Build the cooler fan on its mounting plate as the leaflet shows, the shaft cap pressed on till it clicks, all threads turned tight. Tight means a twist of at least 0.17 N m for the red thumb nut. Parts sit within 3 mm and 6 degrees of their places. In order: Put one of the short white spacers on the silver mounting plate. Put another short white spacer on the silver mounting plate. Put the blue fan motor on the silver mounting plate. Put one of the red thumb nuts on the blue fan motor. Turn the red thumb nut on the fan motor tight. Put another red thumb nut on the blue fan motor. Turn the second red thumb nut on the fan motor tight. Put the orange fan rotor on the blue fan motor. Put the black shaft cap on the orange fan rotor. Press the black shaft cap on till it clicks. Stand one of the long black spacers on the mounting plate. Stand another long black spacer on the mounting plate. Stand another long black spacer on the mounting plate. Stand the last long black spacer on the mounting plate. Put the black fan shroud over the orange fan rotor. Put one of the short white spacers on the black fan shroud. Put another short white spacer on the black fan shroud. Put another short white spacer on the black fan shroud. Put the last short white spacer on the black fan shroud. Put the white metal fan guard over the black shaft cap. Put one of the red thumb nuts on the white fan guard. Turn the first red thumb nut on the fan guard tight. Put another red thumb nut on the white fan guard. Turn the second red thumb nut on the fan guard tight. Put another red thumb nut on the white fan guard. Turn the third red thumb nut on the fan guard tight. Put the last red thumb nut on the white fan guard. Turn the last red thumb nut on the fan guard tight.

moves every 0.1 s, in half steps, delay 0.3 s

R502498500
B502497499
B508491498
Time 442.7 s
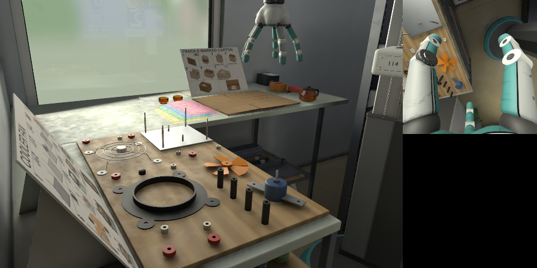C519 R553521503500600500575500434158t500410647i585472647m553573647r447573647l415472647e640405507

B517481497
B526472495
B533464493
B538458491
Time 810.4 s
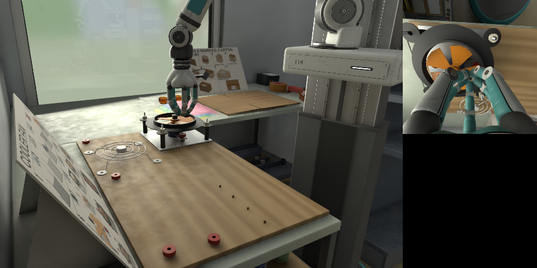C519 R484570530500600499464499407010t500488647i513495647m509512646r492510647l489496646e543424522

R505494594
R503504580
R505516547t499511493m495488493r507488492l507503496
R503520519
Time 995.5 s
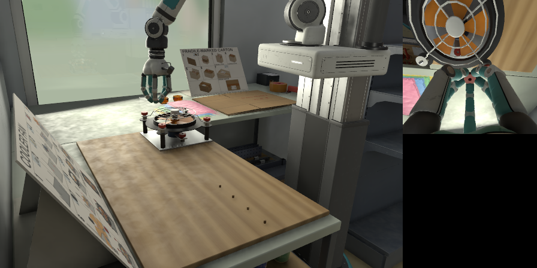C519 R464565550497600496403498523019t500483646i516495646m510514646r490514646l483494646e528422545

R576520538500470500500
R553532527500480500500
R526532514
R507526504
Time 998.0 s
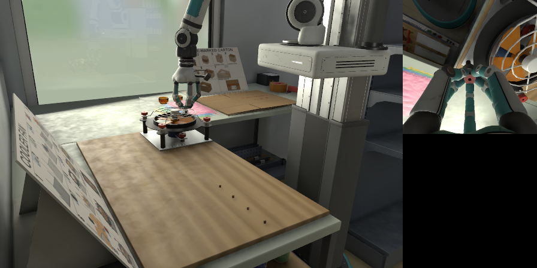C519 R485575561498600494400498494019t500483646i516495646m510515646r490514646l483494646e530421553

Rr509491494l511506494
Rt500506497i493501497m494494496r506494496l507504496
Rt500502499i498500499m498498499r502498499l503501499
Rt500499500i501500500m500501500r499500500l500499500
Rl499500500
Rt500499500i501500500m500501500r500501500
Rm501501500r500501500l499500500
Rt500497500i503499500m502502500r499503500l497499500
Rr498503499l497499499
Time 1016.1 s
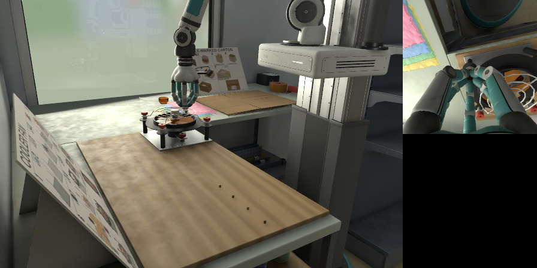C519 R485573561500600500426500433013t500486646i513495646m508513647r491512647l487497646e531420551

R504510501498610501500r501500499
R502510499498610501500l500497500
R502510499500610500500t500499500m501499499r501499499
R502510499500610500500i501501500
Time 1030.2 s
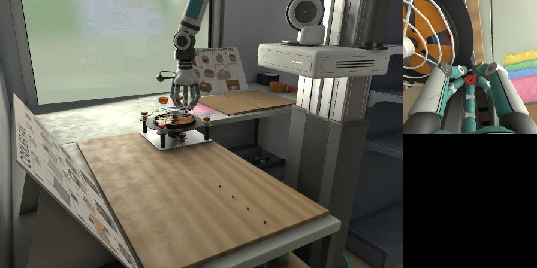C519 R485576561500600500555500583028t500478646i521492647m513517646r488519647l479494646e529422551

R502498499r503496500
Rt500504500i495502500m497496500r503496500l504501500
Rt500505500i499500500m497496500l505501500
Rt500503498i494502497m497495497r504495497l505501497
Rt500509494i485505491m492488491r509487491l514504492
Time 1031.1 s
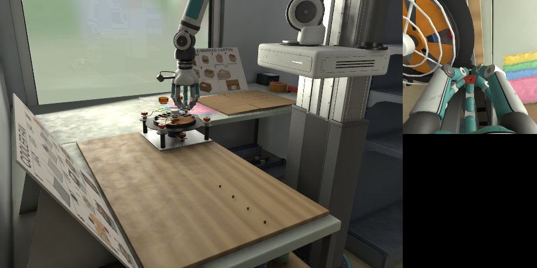C519 R485576561500600500555500583018t500483646i517494646m510514646r490514646l483495646e529422551

R502496499500524500500i478507485m486483486
R502496499500524500500
R502496499500524500500
R502496499500524500500m483485486r511481486l522501487
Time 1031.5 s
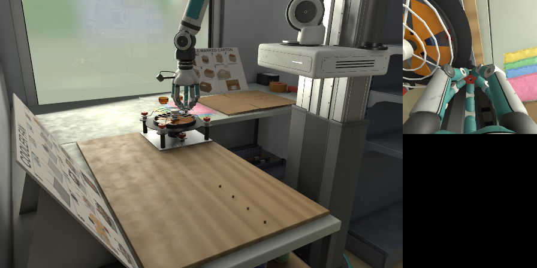C519 R485576561500600500563500578017t500484646i517495646m511513646r491514646l484496646e529422551

R502496501500524500500
R501496502500526500500i478510485m481486486r509480486l522499487
R501496502500526500500
R502496501500526500500i479512485m479487486r507479487l522498487
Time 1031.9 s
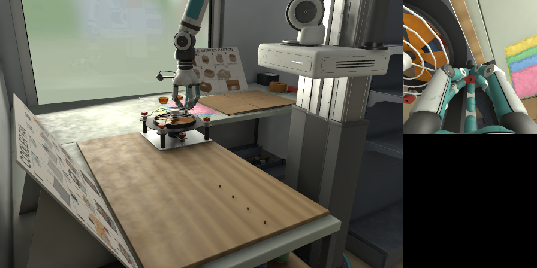C519 R485576561500600500577500564018t500483646i516493646m513511646r493515646l484498645e529422551

R502496501500526500500
R502496501500526500500i480513486m477488486r506478487
R502496501500526500500
R502496501500524500500
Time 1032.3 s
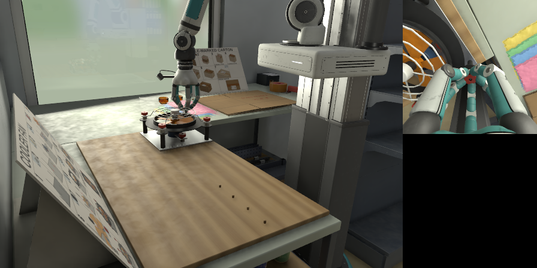C519 R485576561500600500586500551018t500483646i516492646m514511646r494515645l484496645e529422551

R502498499500516500500t501514491i482511487m479489486r507480487l519502488
Rt501514491
Rt501512492i484506489m483489487r509484488l516504490
Rt501512492i484503490m488486488l515507490
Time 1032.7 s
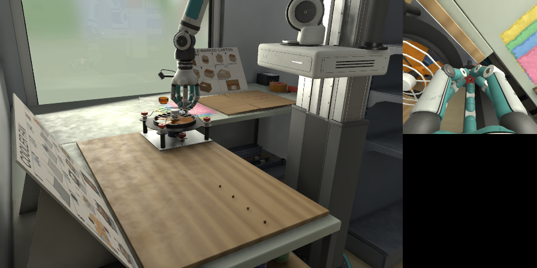C519 R485576561500600500593500536012t500486645i513498644m509511645r491511645l488493644e529422551

R502498499i481501488m496482489r514486488l515511489
Rt500512493i480501488m499481490
Rt500506497i489501495m498491496r508493495l507506496
Rt500500501i500501500m499500500r499499500l500499500
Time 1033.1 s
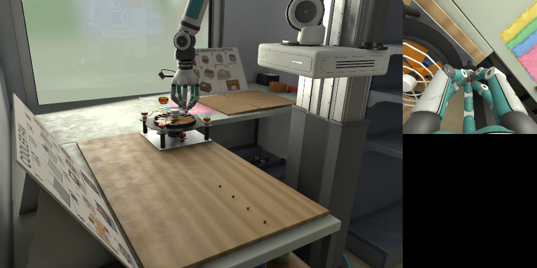C519 R485576561500600500594500535011t500487644i514501644m499514643r489509644l491491643e529422551

Rt500499500m499501500r498500500l500499500
Ri500501499m500501499l500499499
Rt500499499i501500499m502501499r499501499l499500499
Rt500499499i501499499r499501499l498499499
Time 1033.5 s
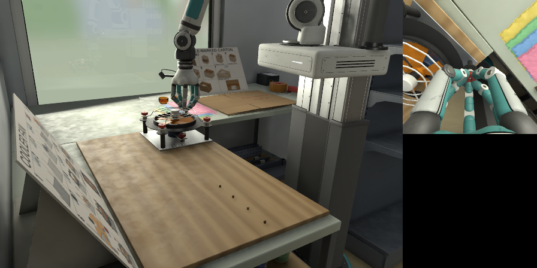C519 R485576561500600500594500535013t500485645i515500645m500515644r490510645l489491644e529422551

Rt500497499i502498499m503502500r498502499l497499500
Rt500498500i502499500r499502500l497499500
R502498501500482500500
R502498499500448500500r500500501
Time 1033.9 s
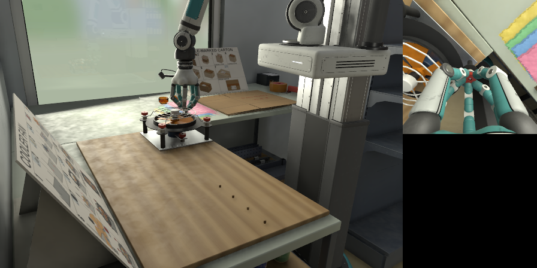C519 R485576561500600500594500535017t500484644i517500644m502517643r488511644l487491643e529422551

R502498499500424500500r500500501l500500501
R502500499500416500500i501499501m502500501r500501501l500501501
R502500501500434500500r500501500l500501501
R502498501500466500500i499497500m502498501
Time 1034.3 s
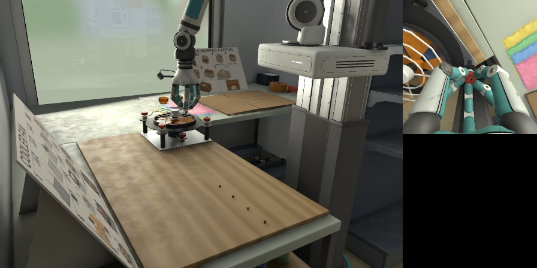C519 R485576561500600500578500563021t500482644i519500644m503519643r487513645l485490643e529422551

R502498501t500501500m501498500
Ri499500499m501498500r502500499l500502499
Rt500496502i498497502m509499502r501504501l494504502
hold
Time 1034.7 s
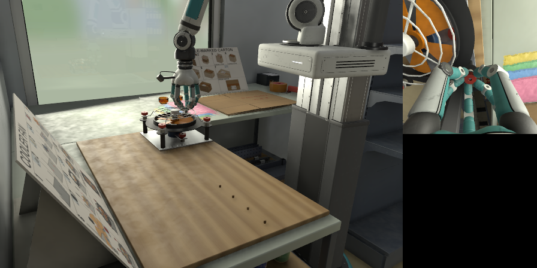C519 R485576561500600500555500584023t500481645i519498645m505519644r486514645l485490644e529422551

Rt500501500i497497499m503495499r503499499l500504500
Rt500509496i490502493m494489494r508491494l511504494
Rt500515493i483505488m488483489r512484489l519506489
Rt500512494i484505490m489485490r510487491
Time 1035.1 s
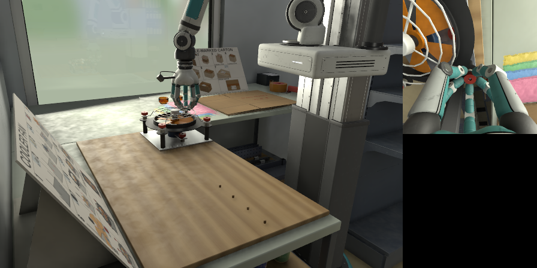C519 R485576561500600500555500583027t500478646i518495647m512517646r487517646l480493646e529422551

R502496499501506502500t500508496i488504493m491489493r507490494l512504494
R502496499500516500500
R502496499500522500500
R502498499500524500500t500509495i487504492m491488491r507489493l513504492
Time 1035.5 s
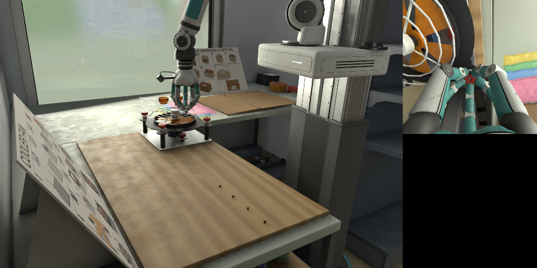C519 R485576561500600500557500582019t500482645i516495644m511514645r490514644l484494644e529422551

R502498499500524500500t500511494i485506491m489486490r508486491l515504491
R502498499500524500500t500512493i483507489m487485488r508484490l517504490
R502498499501524502500t500513492i482509488m486484488r508483489l518503489
R502496499501524502500i483510488m486485488r507482489l518502489
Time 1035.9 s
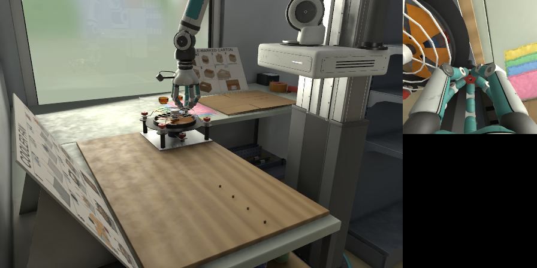C519 R485576561500600500568500573019t500482645i516494645m511514645r491515644l484496644e529422551

R502496499500524500500r506481489l519501489
R502496499500526500500
R502496499500526500500i484513488m484487488r504480489l519499489
R500496500500526500500
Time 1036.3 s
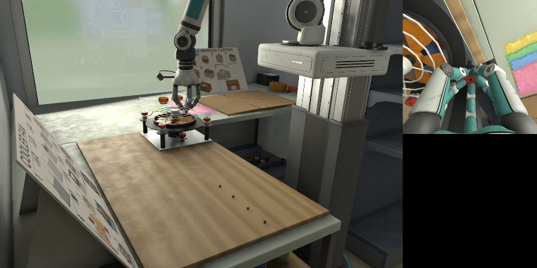C519 R485576561500600500581500559018t500483644i515492644m513512644r493516644l484498644e529422551

R500496500500524500500i485516488m482489488r502479489l519496489
R502496499501526502500
R502496499501520502500i486518488m481490488r502478488l520494489
R502496501500512500500i486519488m480491488r501478488l520492490
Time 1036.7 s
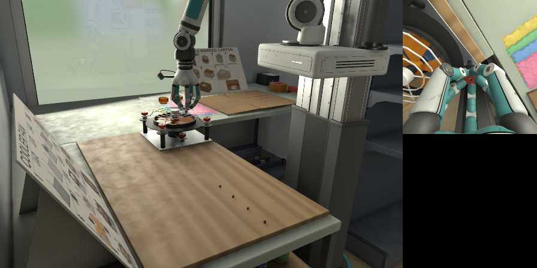C519 R485576561500600500589499545018t500483644i515491644m513511644r494516644l484499644e529422551

hold
Rt501511494i487521489m478491488r505481489l520490490
Ri488522488m478492487l521489489
hold
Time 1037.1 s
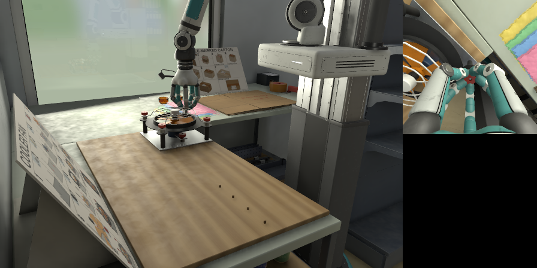C519 R485576561500600501593500536018t500483644i514490644m514510644r490513644l484499644e529422551

Rt501509495i488514491m484491490r506487492l517494492
Rt500503499i496505498m494498498r501495498l506498498
Rt500499500i501500500m500501500r499500500l500501500
Rm500501500r499500500l499500500
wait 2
R500488500
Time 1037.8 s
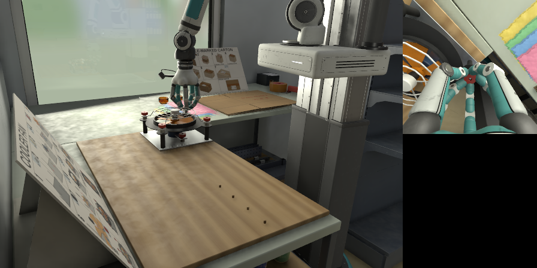C519 R485576561500600501594500535021t500481645i515488645m515511645r489515645l482500645e529422551

R502474499r500499499l502499499
R508454498i499502499m499500499l502499499
R516438498t500498500i503501500m500503500r499501500l499497500
R530426494t500493502i508500502m502508502r496506502l493495502
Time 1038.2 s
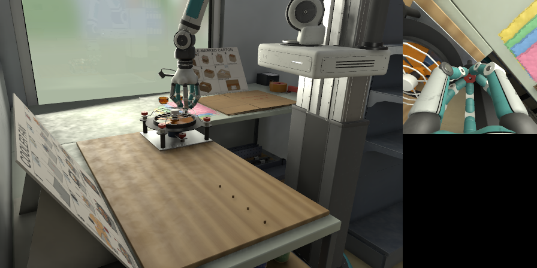C519 R485574561500600501594500535021t500482645i516490645m515511645r489515644l482499644e531420551

R543420491t500488502i512499502m504512502r493510502l489494502
R545420490t500487502i514498502m506513502r492512502l487494502
R541428491t500490501i511498501m505510501r493510501l489495501
R531448492t500494500i507499500
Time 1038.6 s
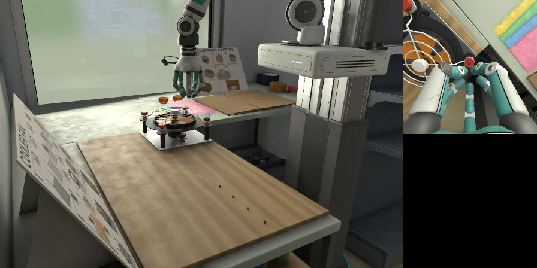C519 R491559560500600501594500535032t500475646i522490646m516518646r486519645l477494645e545410548

R519468495m501503500
R508486500
R502496501m500501500
hold
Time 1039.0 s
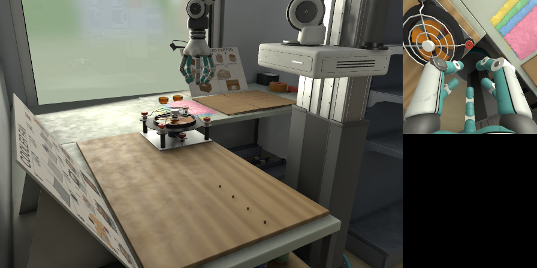C519 R497547558500600501594500535053t500465647i533489646m521527647r479528646l467490646e558404544

hold
hold
hold
hold
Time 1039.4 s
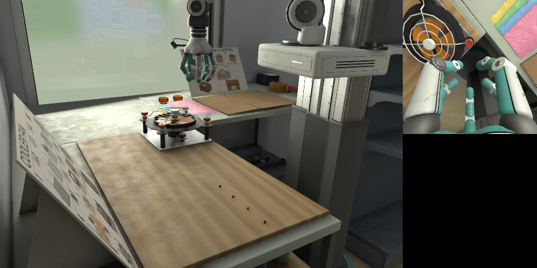C519 R498547558500600501594500535054t500465646i533489646m521528647r479529646l466490646e559404544

R500500500
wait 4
R501498502
hold
hold
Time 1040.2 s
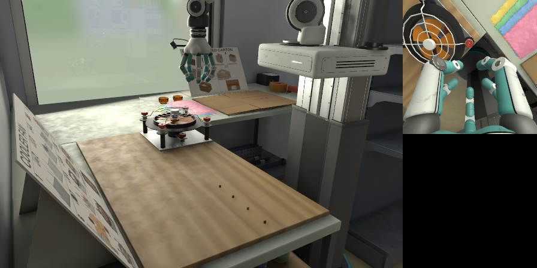C519 R497547558500600501594500535054t500465646i533489646m521528647r479529646l466490646e559404544

hold
hold
hold
hold
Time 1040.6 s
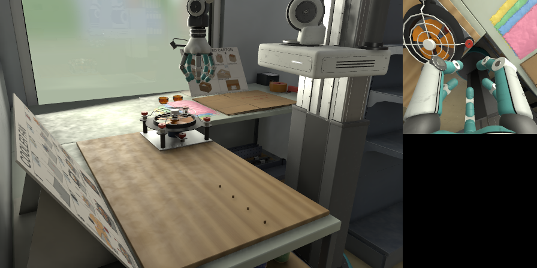C519 R497547558500600501594500535054t500465646i533489646m521528647r479529646l466490646e559404544

done
